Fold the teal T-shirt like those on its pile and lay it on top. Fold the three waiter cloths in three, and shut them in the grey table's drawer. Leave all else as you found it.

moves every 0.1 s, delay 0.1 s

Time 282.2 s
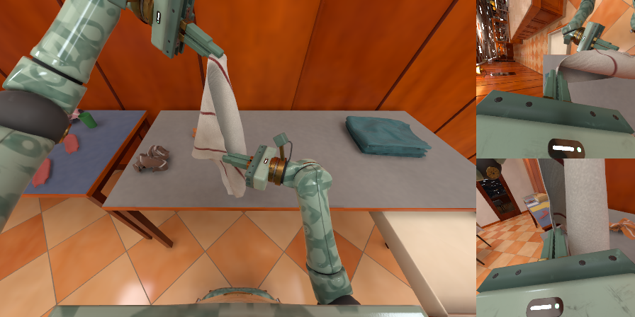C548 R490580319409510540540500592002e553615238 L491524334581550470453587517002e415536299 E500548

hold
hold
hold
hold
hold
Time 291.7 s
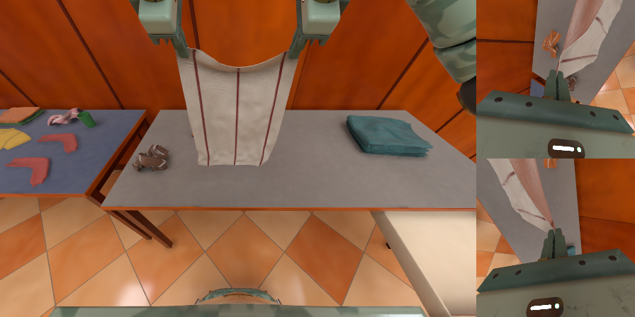C548 R532528350501582557500443582002e590518294 L469527350500582557499557418002e408504287 E500548

R500527501e509508498 L500527501e497523505
R500526499e508511499 L499526499e497523505
R500523498e507513500 L500523499e497522505
R500521499e505512501 L500521499e498520505
R500519499e505511501 L500519499e498518504
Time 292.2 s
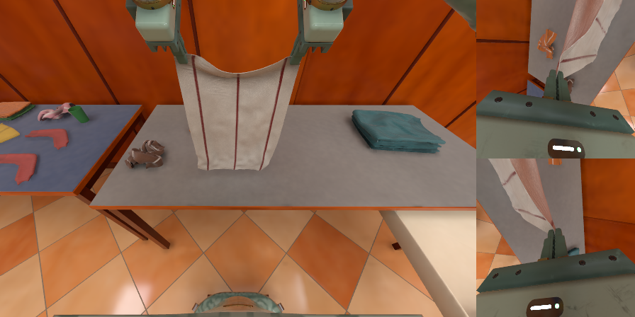C548 R532529345501582557500443582002e594511288 L469529345500582557499557418002e406503285 E500548

R500518498e505510500 L500519499e497517503
R499515498e504509499 L500516498e498515503
R500509498e503504498 L500508497e499511501
R500501498501499500500e502499497 Le500504500
hold
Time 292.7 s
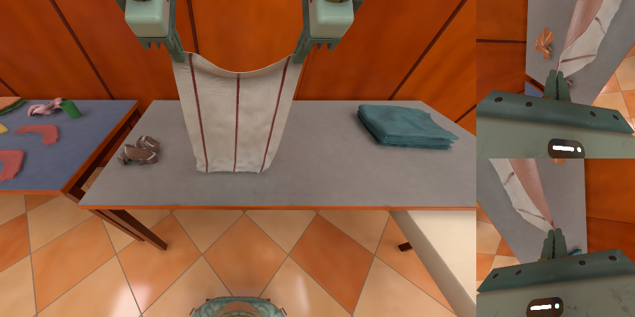C548 R532526340500582557500443582002e595505283 L469526340500583556499556417002e405500281 E500548

R500498498 L500498498501500500500
L500501499
hold
hold
hold
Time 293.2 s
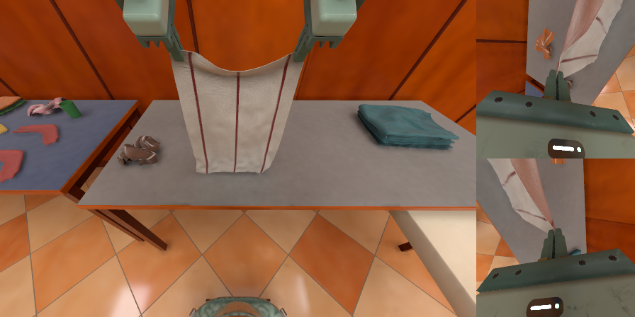C548 R532526341500582557500443582002e595505283 L469526341500582557499557418002e405500282 E500548

hold
hold
hold
hold
hold
hold
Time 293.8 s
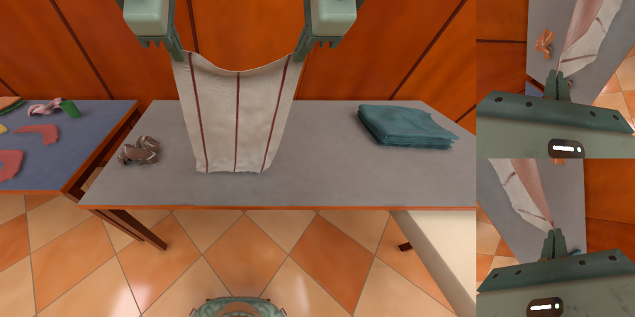C548 R532526341500582557500443582002e595505283 L469526341500582557499557418002e405500282 E500548

hold
R500500504501500500500 L500500504501499500500
R501500509502500500500 L499500509502499500500
R501500513503500500500 L499500514503500500500
R501500516504500500500 L499499516504500500500
R501499518504500500500 L500499518504500500500
R501499520505500500500 L499499520505500500500
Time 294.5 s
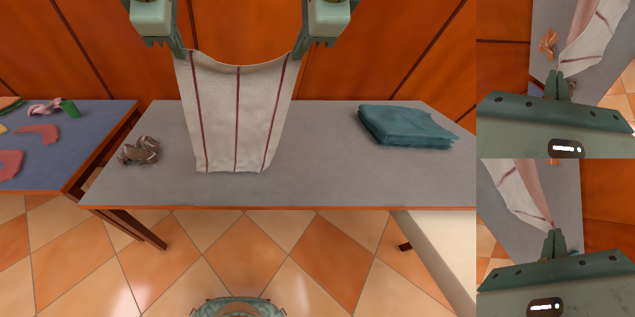C548 R532526347500580560500440580002e594508286 L469526347500579561500561421002e407503284 E500548

R501499522505501500500 L499500522505500500500
R501500523506500500500 L498500523505500499500
R501499524506500500500 L498500524506500499500
R502499524506500500500 L499500525506500500500
R501499524506500500500 L499500524506500500500
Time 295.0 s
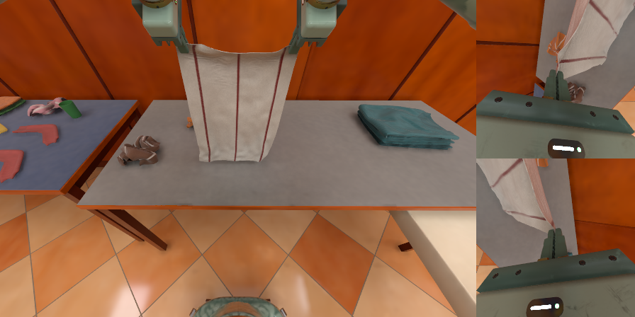C548 R533526360500574568500432574002e591512289 L468526360500573568500568427002e409508288 E500548

R501500524506500500500 L499499524506499500500
R501500523506500500500 L499499523505499500500
R502499521505500500500 L499499521505500500500
R502499519505500500500 L499500518505500500500
R501499516504501500500 L499499516505500500500
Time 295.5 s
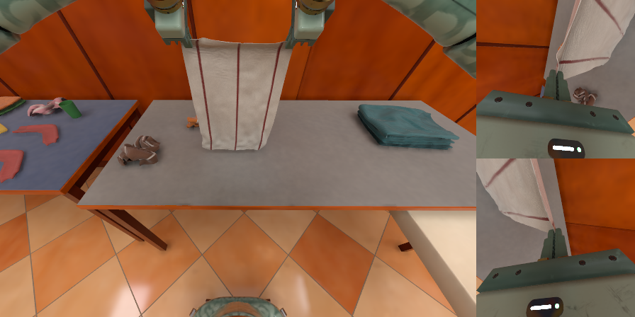C548 R533526371500568573500427568002e588516292 L468526371500568573500573432002e412512291 E500548

R501499514504501500500 L499499514504500500500
R501499510503500500500 L498500511
R501502502501500500500 L499502502
R500504493498500500500 L499503493499500500500
R500506488497500500500 L499505488497500500500
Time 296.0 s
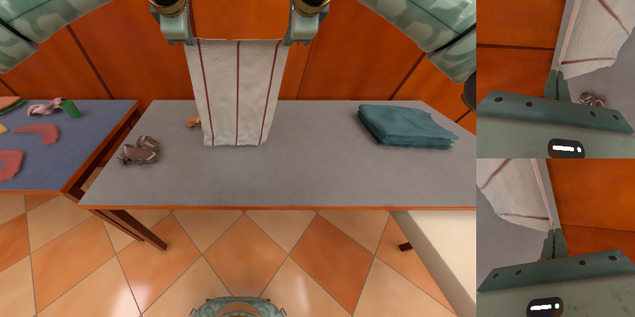C548 R534527376500565576501424565002e587518292 L468527376500565576500576435002e413514292 E500548

R500507486496500500500 L499507486496499500500
R501509486495500500500 L500509486495499500500
R501509485495500500500 L500509485495500500500
R500510483495500500500 L500510484494500500500
R500512482494500499500 L499512483494500500500
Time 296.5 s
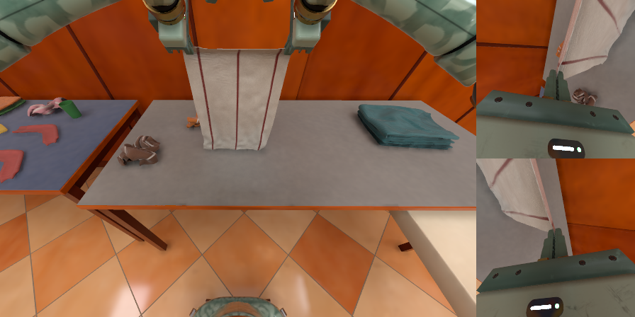C548 R534532369500571571501429571002e590518291 L467531369500571571500571429002e410513291 E500548

R500514482494500499500 L500514482494500500500
R500515483493500500500 L500515482493500500500
R500517482493500500500 L500517482493499500500
R500518481493500500500 L500518481493500500500
R500518480493500500500 L500519480493500500500
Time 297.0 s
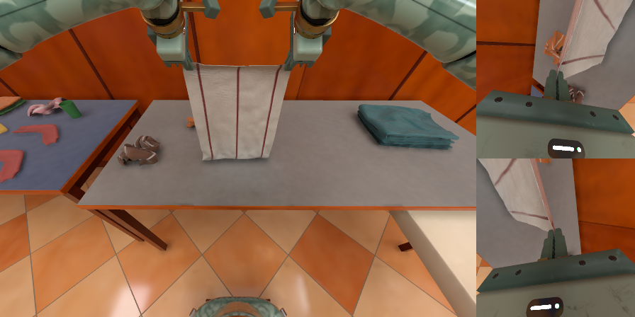C548 R533540360500578562501438578002e593519290 L467540360500578562500562422002e407514290 E500548

R500519480493500500500 L500518480493500500500
R500520479493500500500 L499519480494500500500
R500520479494500500500 L500520480494500500500
R500519479494500500500 L500521479494500500500
R500520479494500499500 L500520479494500500500
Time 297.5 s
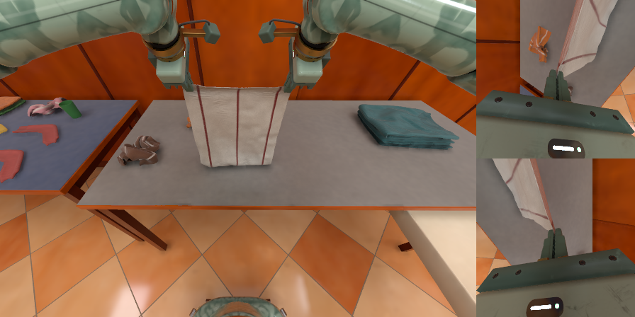C548 R533550350500585553501447585002e597521289 L467550350500584553500553416002e404516288 E500548

R500520479494500500500 L500520478494500500500
R499520479495500500500 L500520478494500500500
R499520478495500500500 L500520479495500500500
R500520479494500500500 L500520479495500500500
R500520480494500500500 L500520480494500500500
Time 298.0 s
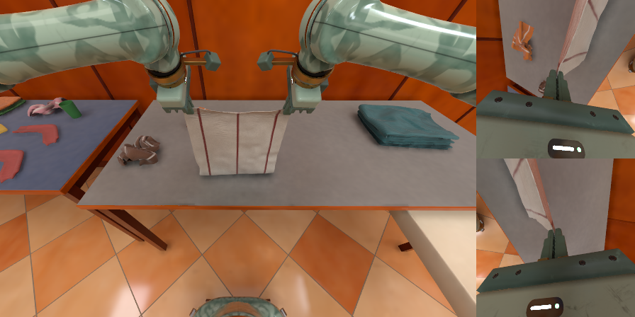C548 R533561339500589545501455589002e600523287 L467561339500589546500546411002e400519287 E500548

R500520480494500500500 L500520480494500500500
R500519480495500500500 L500519481495500500500
R500518481495500500500 L500518481495500500500
R500517482495500500500 L500517482495500500500
R499516483495500500500 L500517483495500500500
